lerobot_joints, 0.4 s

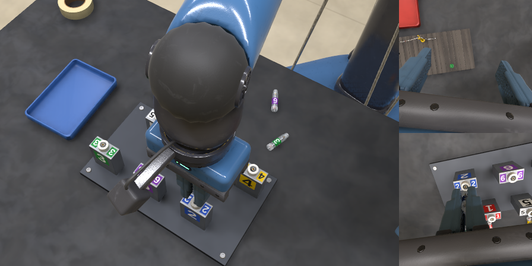R joints -22 55 37 0 -93 -168, 670 27 108, 0 0 -100, 18 -98 0, 9. L joints 11 8 117 7 -95 164, 557 282 139, 51 -3 -86, -12 -99 -4, 94. Torso joints 665. Camera 823 169 595, -37 -34 -86, -69 73 1
{"right_j1.pos": -22.4, "right_j2.pos": 55.3, "right_j3.pos": 37.5, "right_j4.pos": 0.0, "right_j5.pos": -92.9, "right_j6.pos": -167.8, "right_grip.pos": 10, "left_j1.pos": 11.4, "left_j2.pos": 8.3, "left_j3.pos": 117.3, "left_j4.pos": 7.4, "left_j5.pos": -95.3, "left_j6.pos": 164.1, "left_grip.pos": 100, "t1.pos": 665.4}

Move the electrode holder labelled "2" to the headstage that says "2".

{"right_j1.pos": -22.4, "right_j2.pos": 55.5, "right_j3.pos": 35.4, "right_j4.pos": 0.1, "right_j5.pos": -90.6, "right_j6.pos": -167.8, "right_grip.pos": 7, "left_j1.pos": 11.4, "left_j2.pos": 8.3, "left_j3.pos": 117.3, "left_j4.pos": 7.4, "left_j5.pos": -95.4, "left_j6.pos": 164.1, "left_grip.pos": 100, "t1.pos": 665.3}
